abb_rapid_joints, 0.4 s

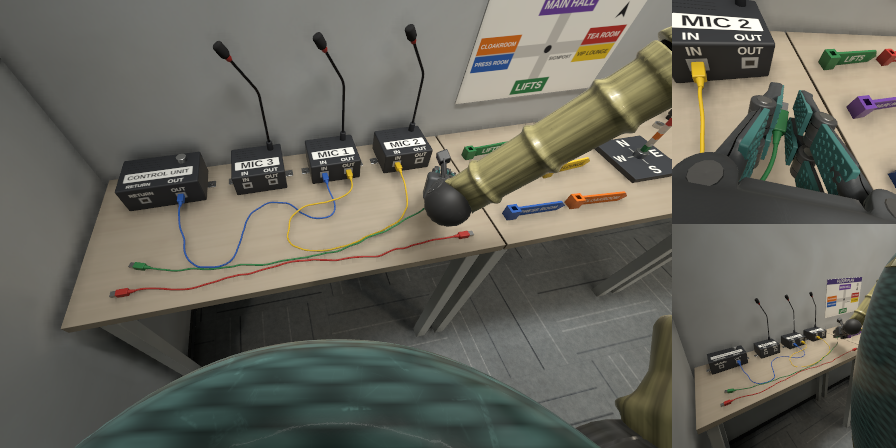R joints 128 33 21 134 22 72 142, 698 -276 78, 82 -25 -51, -30 -95 -1, 14. Torso joints 543. Base. Camera 125 -1 634, 61 -1 -79, -1 -100 0
MoveAbsJ [127.6,33.1,20.9,133.7,21.7,71.7,142.2], vmax, fine, tool0;
g_MoveTo 13.8;
Set_torso [543.4];
Set_base [0.0,0.0,0.0];

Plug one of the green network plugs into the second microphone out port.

MoveAbsJ [130.1,38.3,15.9,132.6,4.4,57.9,137.2], vmax, fine, tool0;
g_MoveTo 0.0;
Set_base [0.1,0.0,0.0];
